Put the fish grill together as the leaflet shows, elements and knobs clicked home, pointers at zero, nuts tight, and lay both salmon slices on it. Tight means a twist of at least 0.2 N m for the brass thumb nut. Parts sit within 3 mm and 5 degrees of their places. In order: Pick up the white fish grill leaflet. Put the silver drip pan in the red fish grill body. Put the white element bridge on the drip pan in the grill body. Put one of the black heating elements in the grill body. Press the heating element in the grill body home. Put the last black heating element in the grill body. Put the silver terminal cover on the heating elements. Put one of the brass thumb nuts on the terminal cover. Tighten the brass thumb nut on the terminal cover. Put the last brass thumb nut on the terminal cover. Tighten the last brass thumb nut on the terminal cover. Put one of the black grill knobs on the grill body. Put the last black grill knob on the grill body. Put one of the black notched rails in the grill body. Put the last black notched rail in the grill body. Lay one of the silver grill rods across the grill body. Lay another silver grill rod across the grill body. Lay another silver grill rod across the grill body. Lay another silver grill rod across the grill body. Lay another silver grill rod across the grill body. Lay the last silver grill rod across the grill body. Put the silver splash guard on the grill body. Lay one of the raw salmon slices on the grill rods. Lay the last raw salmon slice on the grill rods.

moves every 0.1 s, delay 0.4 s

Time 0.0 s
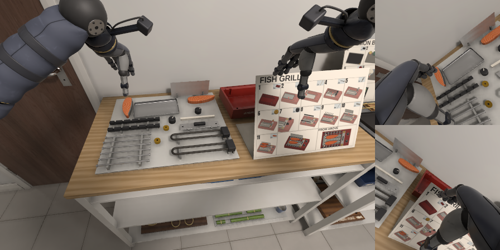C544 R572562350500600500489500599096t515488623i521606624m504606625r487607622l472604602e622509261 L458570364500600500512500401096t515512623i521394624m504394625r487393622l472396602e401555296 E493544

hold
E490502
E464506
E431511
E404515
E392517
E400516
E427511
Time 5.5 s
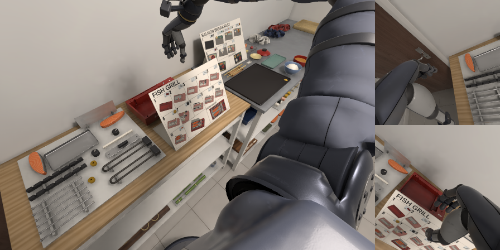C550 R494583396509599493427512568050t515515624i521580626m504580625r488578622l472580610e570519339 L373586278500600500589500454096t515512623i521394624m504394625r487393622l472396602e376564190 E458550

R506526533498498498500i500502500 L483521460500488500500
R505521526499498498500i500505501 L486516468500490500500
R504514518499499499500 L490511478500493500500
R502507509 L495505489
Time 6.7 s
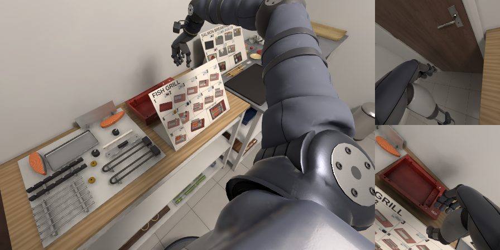C550 R498603422516598487424521561041t515519624i521575625m504575625r488576622l473578609e552535350 L359602247500600500599500486096t515512623i521394624m504394625r487393622l472396602e383564162 E458550

R506516493
R506515493
R505512494
R503507497e500498499
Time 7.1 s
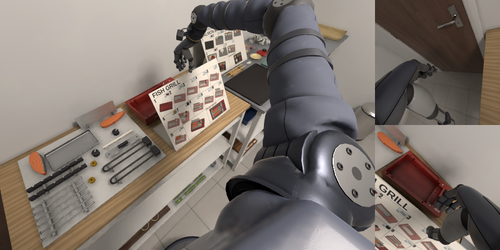C550 R501609419516598487424521562041t515519624i521575625m504575625r488576622l473578609e557536350 L359602247500600500599500486096t515512623i521394624m504394625r487393622l472396602e383564162 E458550

hold
R500499500
Rt500504500i500496500m500496500r500496500l500495500
Rt500505500i500495500m500495500r500495500l500494500
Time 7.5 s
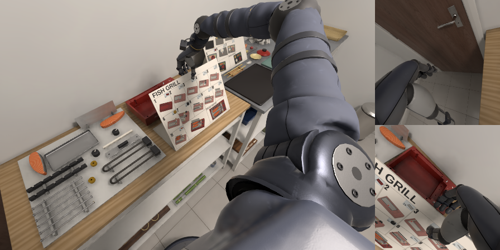C550 R504616416516598487424521562041t515519624i521575625m504575625r488576622l473578609e560537349 L359602247500600500599500486096t515512623i521394624m504394625r487393622l472396602e383564162 E458550

Ri500495500m500495500r500495500l500494500
Rt500504500i500495500m500495500r500495500l500494500
Rt500503500i500495500m500495500r500495500l500495500
Rt500503500i500495500m500495500r500495500l500495500
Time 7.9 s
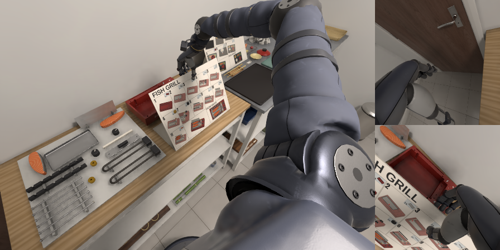C550 R504615416516598487424521562040t515519624i521574625m504574625r488576622l473577609e560536349 L359602247500600500599500486096t515512623i521394624m504394625r487393622l472396602e383564162 E458550

Rt500503500i500495500m500495500r500495500l500495500
Rt500504500i500495500m500495500r500495500l500495500
Ri500495500m500495500r500495500l500496500
Rt500504500i500495500m500495500r500495500l500496500
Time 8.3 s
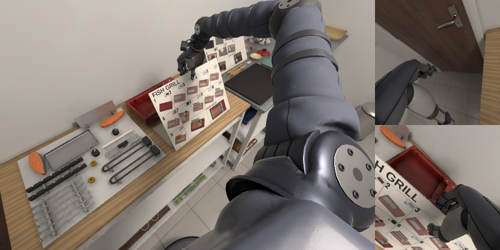C550 R504616416516598487424521562027t515525624i521567625m504567625r488569622l472568609e560536349 L359602247500600500599500486096t515512623i521394624m504394625r487393622l472396602e383564162 E458550

Rt499504500i500495500m500495500r500495500l500496500
Rt499504500i500494500m500495500r500494500l500496500
Rt500504500i500494500m500495500r500494500l500496500
Rt500504500i500499499m500495500r500494500l500496500
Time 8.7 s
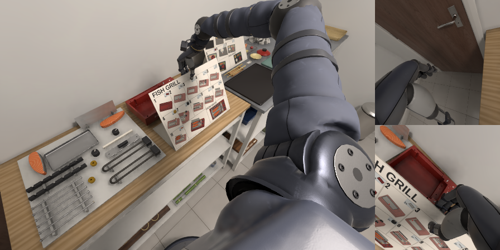C550 R504616416516598487424521562017t516529624i521561625m504561625r488562622l472563609e560536349 L359602247500600500599500486096t515512623i521394624m504394625r487393622l472396602e383564162 E458550

Rt500505500i500501499m500495500l500496500
Rt500505500l501497500
Rt500505500m500500499
Rt500502499i500499500m500498499r500496500l500496500
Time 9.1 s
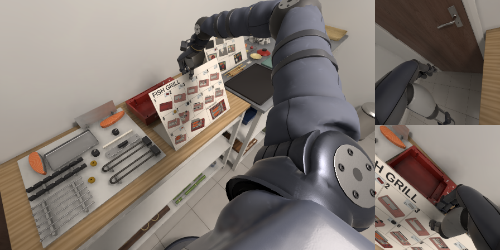C550 R504616416516598487424521562007t515533624i521556626m504555625r488555622l472558609e560536349 L359602247500600500599500486096t515512623i521394624m504394625r487393622l472396602e383564162 E458550

Rt501508497i500496499m500495498
Rt502514494i499493497m500493497r500496498l501499500
Rt502517493i499493497r501496498l502499500
Rm501494497
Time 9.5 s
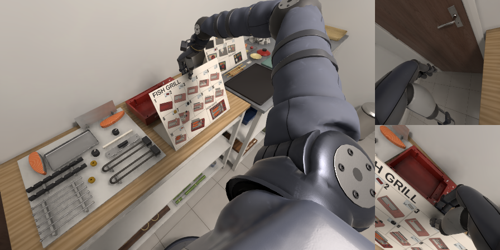C550 R504616416516598487424521562002t515538625i521557625m504552626r488552622l472554609e560536349 L359602247500600500599500486096t515512623i521394624m504394625r487393622l472396602e383564162 E458550

Rt501516494i500494498l500499499
Rl500498499
Rl500499500
hold
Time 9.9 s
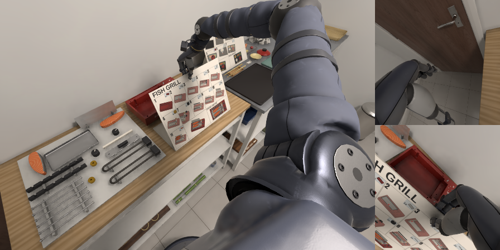C550 R504616416516598487424521561000t515539624i520554624m503551626r487550622l473552609e560536349 L359602247500600500599500486096t515512623i521394624m504394625r487393622l472396602e383564162 E458550

hold
hold
R500498500
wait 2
Rt501515495l500498499
hold
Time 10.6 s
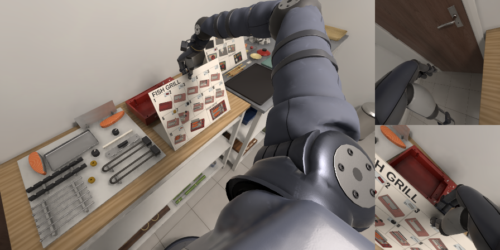C550 R504616416516598487424521561000t515539624i521554624m504551626r488550622l472552610e560537349 L359602247500600500599500486096t515512623i521394624m504394625r487393622l472396602e383564162 E458550

R502498497
R506495493
R510492489
R511491487
R512491487
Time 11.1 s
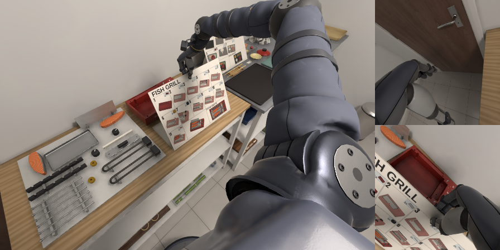C550 R505615416516598487424521561000t515539624i521554624m504551626r488550622l472551609e561536349 L359602247500600500599500486096t515512623i521394624m504394625r487393622l472396602e383564162 E458550

R512492487
R512492487
R513492487
R512488487
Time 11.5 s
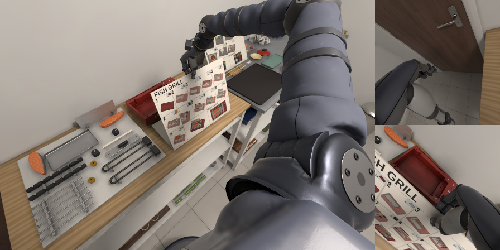C550 R508612411516598487424520561000t515539624i521554624m504551626r488549622l472550609e566534347 L359602247500600500599500486096t515512623i521394624m504394625r487393622l472396602e383564162 E458550

R511482488
R508475491
R503469496
R500465498
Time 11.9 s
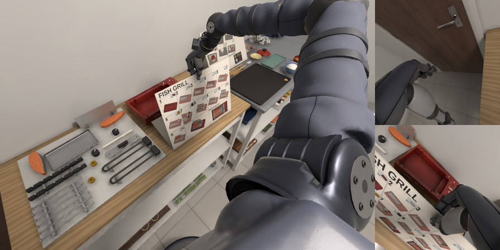C550 R514609406516598487424520562000t515539624i521554624m504551626r488549622l473550609e575532343 L359602247500600500599500486096t515512623i521394624m504394625r487393622l472396602e383564162 E458550

R499463498500501499500
R499466493500504499500
R498470485500509500500t499515494m500495498
R498478479501512501500
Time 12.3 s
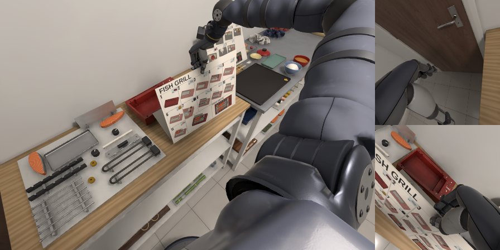C550 R517598403515598487424520562000t516539624i521554625m504550625r488547621l473550609e581531339 L359602247500600500599500486096t515512623i521394624m504394625r487393622l472396602e383564162 E458550

R498489475501514501500
R498497474500515500500
R497499474500516500500
R497499474500516500500
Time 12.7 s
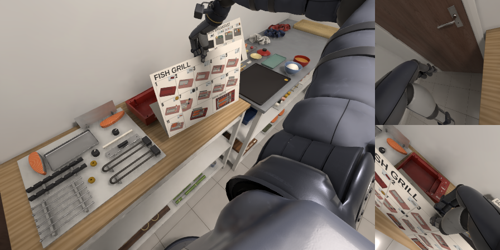C550 R516584398514598486430520569000t516539624i521554625m504550626r488547621l473550609e584526335 L359602247500600500599500486096t515512623i521394624m504394625r487393622l472396602e383564162 E458550

R497499474500516500500
R497499474500516500500e501486491
R497499474499516500500e499484491
R497498474499516500500r499500500e498485492 Le499497500
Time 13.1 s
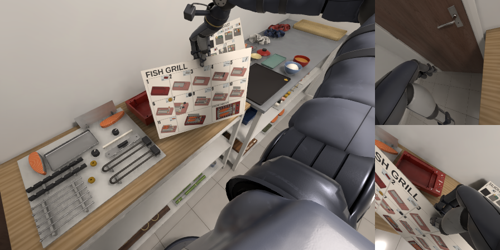C550 R515583387510598485448518583000t515540624i521554625m504550626r488547621l473550609e589524330 L359602247500600500599500486096t515512623i521394624m504394625r487393622l472396602e383564162 E458550

R497499473499515500500e496485493
R497499474499515500500
R498499474499516499500r501498499
R498499477498514499500
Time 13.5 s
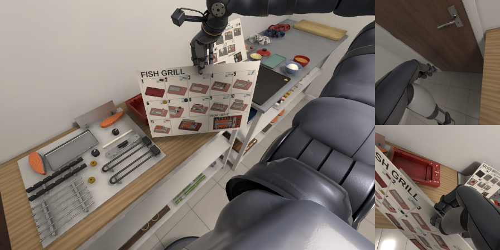C550 R513583375506598482470519593000t515540624i521554625m504550626r488547621l473550609e591519326 L359602247500600500599500486096t515512623i521394624m504394625r487393622l472396602e383564162 E458550

R498499483498510500500
R499499490499506500500
hold
hold
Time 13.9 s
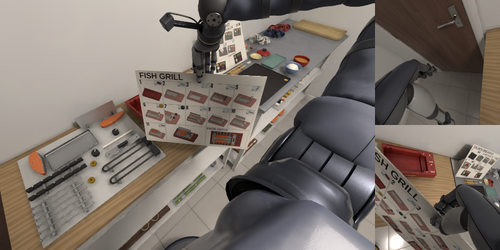C550 R512583363501598480495520598000t515540624i521555625m504550626r488547621l473550609e588511323 L359602247500600500599500486096t515512623i521394624m504394625r487393622l472396602e383563162 E458550

R500499500
hold
Rt499515494r500499500
hold
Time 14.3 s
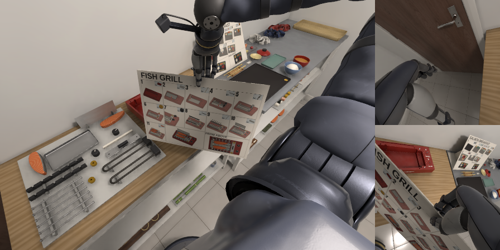C550 R512583360500598479500521598000t515540624i521555625m504550626r488547621l473550609e587509322 L359602247500600500599500486096t515512623i521394624m504394625r487393622l472396602e383563162 E458550

R499499499
hold
hold
hold
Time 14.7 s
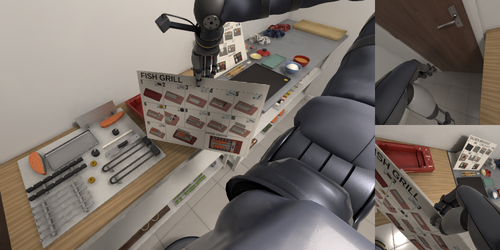C550 R512583360500598479500521598000t515540624i521555625m504550626r488547621l473550609e587509322 L359602247500600500599500486096t515512623i521394624m504394625r487393622l472396602e383563162 E458550

E492498
E469489
E436478
E404467
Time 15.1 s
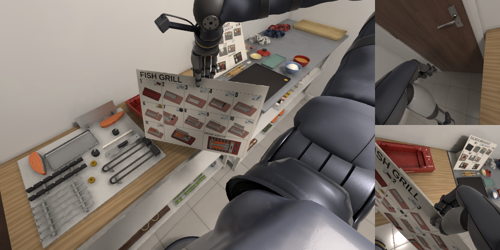C550 R511583360500598479500521598000t515540624i521555625m504550626r488547621l473550609e586509322 L359602247500600500599500486096t515512623i521394624m504394625r487393622l472396602e383563162 E458550

E384460
E381458
E396463
Rt498514494 E426474
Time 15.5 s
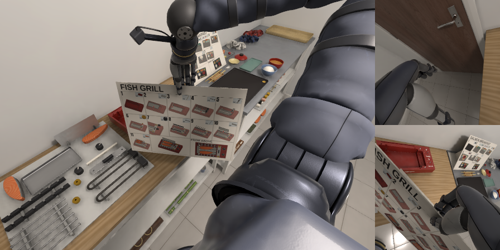C547 R490584359504598479484521596000t515540624i521555625m504550626r488547621l473550609e570510334 L358603222500600500600500502096t515512623i521394624m504394625r487393622l472396602e396564143 E449547

hold
hold
hold
hold
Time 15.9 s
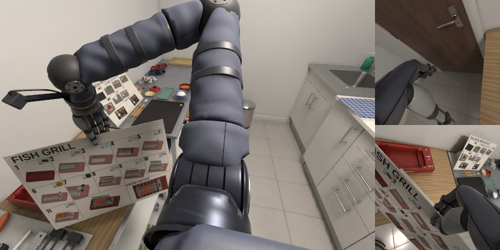C537 R430588336513598484440521577000t515540624i521555625m504550626r488547621l473550609e513514352 L378607153500600500587500549096t515512623i521394624m504394625r487393622l472396602e449568101 E420537

hold
hold
hold
B500500499
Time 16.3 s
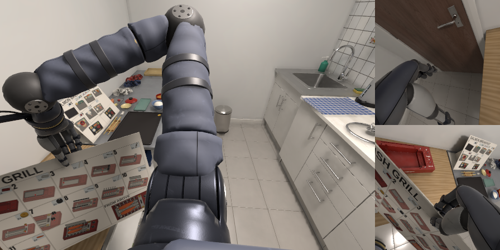C535 R420589329514598485433521571000t515539624i521555625m504550626r488547621l473550609e501515352 L386607142500600500582500557096t515512623i521394624m504394625r487393622l472396602e461569096 E415535

B500500495
B500500488
B500500482
B500500476
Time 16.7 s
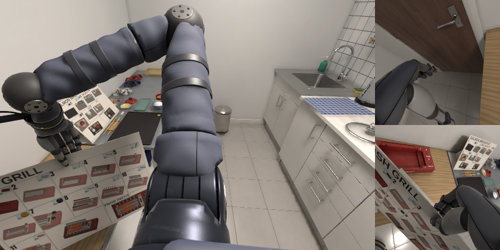C535 R420589329514598485433521571000t515539624i521555625m504550626r488547621l473550609e501515352 L386607142500600500582500557096t515512623i521394624m504394625r487393622l472396602e461569096 E415535

R501499501 L500499501 B500500470
R501499501 B500500465
B500500460
L500500500 B500500455
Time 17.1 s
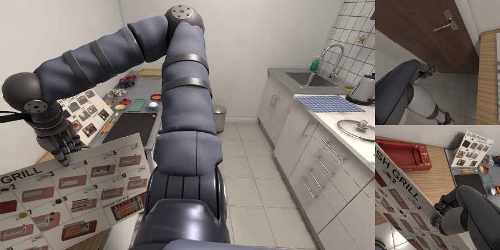C535 R420589329514598485433521571000t515540624i521555625m504550626r488547622l473550609e500514352 L386608142500600500582500557096t515512623i521394624m504394625r487393622l472396602e462569096 E415535

R501499500 B500500450
L500500501 B500500445
R501499501500501500500 B500500440
B500500436
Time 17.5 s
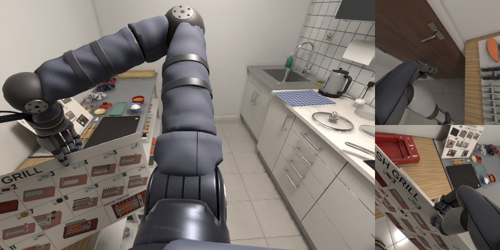C535 R420589329514598485433521571000t515539624i521555625m504550626r488547622l473550609e499515352 L386607142500600500582500557096t515512623i521394624m504394625r487393622l472396602e464569095 E415535

B500500433
R501499500 B500500430
B500500427
B500500424
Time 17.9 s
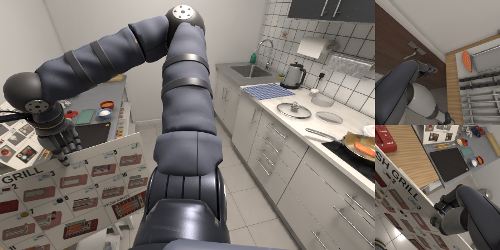C535 R420589329514598485434521572000t515540624i521555625m504550626r488547622l473550609e501515352 L386608142500600500582500557096t515512623i521394624m504394625r487393622l472396602e461569096 E415535

B500500421
B500500419
B500500418
B500500417
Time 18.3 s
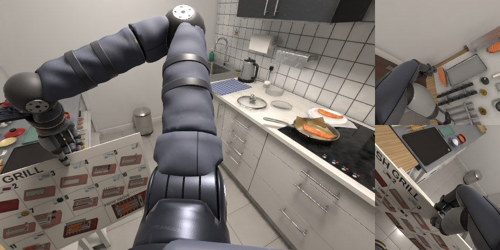C535 R421589329514598485434521572000t515540624i521555625m504550626r488547622l473550609e498515352 L386608142500600500582500557096t515512623i521394624m504394625r487393622l472396602e465569095 E415535

B500500416
B500500415
B500500416
R501499500 B500500417
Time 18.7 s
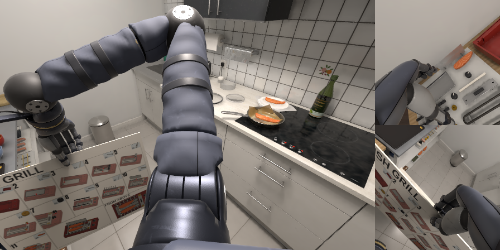C535 R421589329514598485434521572000t515539624i521555625m504550626r488547622l473550609e497515352 L386607142500600500582500557096t515512623i521394624m504394625r487393622l472396602e465569095 E415535

B500500418
B500500419
B500500421
B500500423
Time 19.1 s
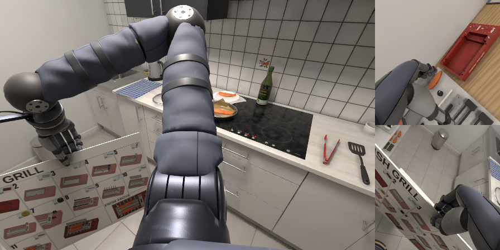C535 R421589329514598485434521572000t515540624i521555625m504550626r488547622l473550609e497515352 L386607142500600500582500557096t515512623i521394624m504394625r487393622l472396602e465569095 E415535

B500500426
B500500429
B500500433
R500499499 B500500437
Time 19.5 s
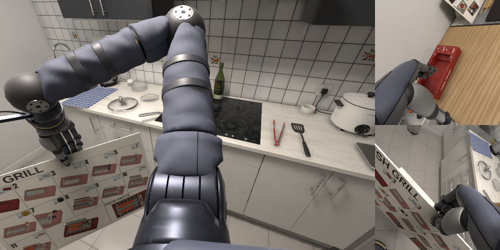C535 R421589329514598485434521572000t515539624i521555625m504550626r488547622l473550609e501515352 L386607142500600500582500557096t515512623i521394624m504394625r487393622l472396602e461569096 E415535

B500500441
B500500445
B500500450
Rt498513495r500499499 B500500456
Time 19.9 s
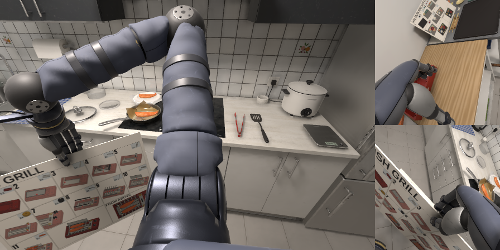C535 R420589329514598485434521572000t515540624i521555625m504550626r488547621l473550609e501515352 L386607142500600500582500557096t515512623i521394624m504394625r487393622l472396602e461569096 E415535

R500498499 B500500461
L501500499 B500500466
R500499499 B500500471
B500500477
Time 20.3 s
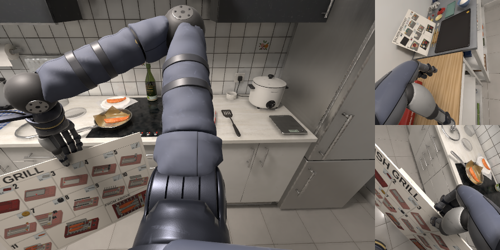C535 R420589329514598485434521572000t515539624i521555625m504550626r488547621l473550609e501515352 L386607142500600500582500557096t515512623i521394624m504394625r487393622l472396602e461569096 E415535

R500499499 B500500483
R499499499500499500500 L501500498 B500500489
B500500494
B503500502
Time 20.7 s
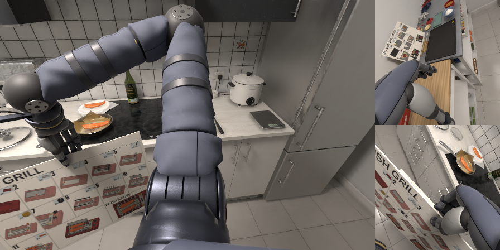C535 R420589329514598485434521572000t515539624i521555625m504550626r487547621l473550609e500515352 L386607142500600500582500557096t515512623i521394624m504394625r487393622l472396602e462569096 E415535

B509500512
R499499499 B518500523
B526501532
L496502499 B534501542
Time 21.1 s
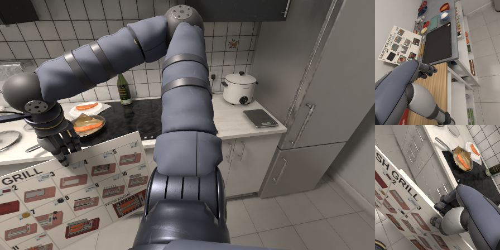C535 R420589329514598485433521571000t515539624i521555625m504550626r487547621l473550609e501515352 L386607142500600500582500557096t515512623i521394624m504394625r487393622l472396602e461569096 E415535

R495500498 L497502498 B541502550
B548503557
B553503564
L499501498 B557504568
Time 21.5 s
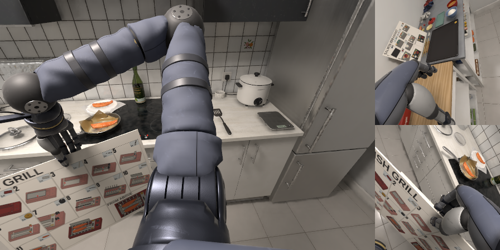C535 R420589328514598485433521571000t515539624i521555625m504550626r487547621l473550609e504515352 L386607142499600500582501557096t515512623i521394624m504394625r487393622l472396602e460569097 E415535

L499501498500499499500 B561504573
R499499498 B564504575
L499501498500500500500 B565505577
B565505579
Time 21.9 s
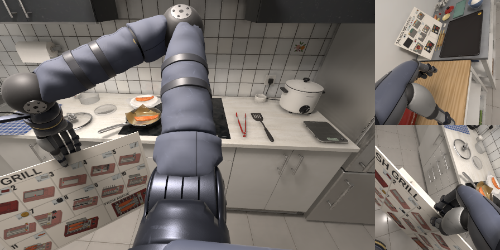C535 R420589328514598485433521571000t515539624i521555625m504550626r487547621l473550609e506514352 L386607141499600500582501557096t515512623i521394624m504394625r487393622l472396602e461569097 E415535

B563505576
B561505573
B558504569
L502499499 B554504563
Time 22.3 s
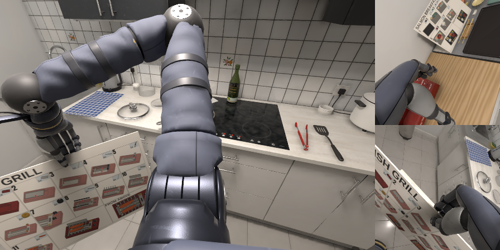C535 R420589328514598485433521571000t515539624i521555625m504550626r487547621l473550609e508514351 L386607141500600500582500558096t515512623i521394624m504394625r487393622l472396602e461569097 E415535

L502499500 B549503558
L502499500 B543503550
L502499500 B536502542
B528502533
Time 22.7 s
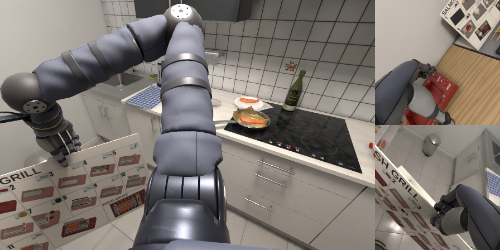C535 R420589328515598485433521571000t515539624i521554625m504550626r487547621l473550609e501514352 L386608141500600500582500558096t515512623i521394624m504394625r487393622l472396602e462569096 E415535

R504498500 B520501523
R505498501 L503498501 B512501513
R505498502
hold
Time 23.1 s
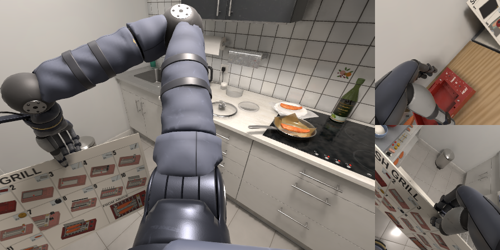C535 R420589328515598485433521571000t515539624i521554625m504550626r487547621l473550609e501514352 L387608141500600500582500558096t515512623i521394624m504394625r487393622l472396602e462569096 E415535

hold
L501500500
hold
hold
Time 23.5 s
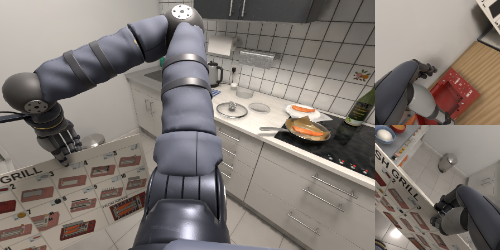C535 R420589329515598485433521571000t515539624i521554625m504550626r487547621l473550609e501515352 L386608142500600500582500558096t515512623i521394624m504394625r487393622l472396602e462569096 E415535

hold
L501499500
hold
hold
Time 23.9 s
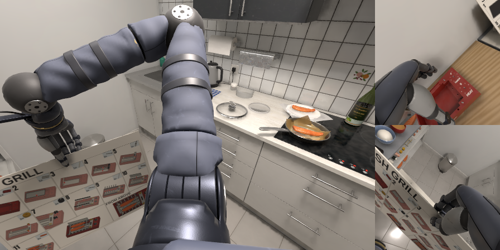C535 R420589329514598485433521571000t515539624i521554625m504550626r487547621l473550609e501515352 L386608142500600500582500558096t515512623i521394624m504394625r487393622l472396602e461569097 E415535

E503501
E513502
E531504
E553507
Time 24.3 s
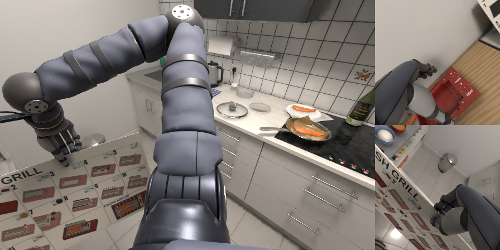C535 R420589329514598485433521571000t515539624i521554625m504550626r487547621l473550609e501515352 L386607142500600500582500558096t515512623i521394624m504394625r487393622l472396602e461569096 E415535

E577510
E600513
E621516
E639519
